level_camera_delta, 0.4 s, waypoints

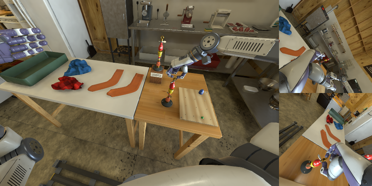R 198 365 460, 1 100 -1, -95 1 31, 6, tips 18 31 106, 18 61 108, 7 43 71, -10 40 63, -21 39 57. L -293 87 283, 97 -7 23, 22 -20 -96, 96, tips 15 12 123, 21 -106 124, 4 -106 125, -13 -107 122, -28 -104 102. Camera 1386, 0 73 69, 100 0 0

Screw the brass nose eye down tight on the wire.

R501499499501571501494t500504499i501494497m500500496r500500496l501501497 L499500500
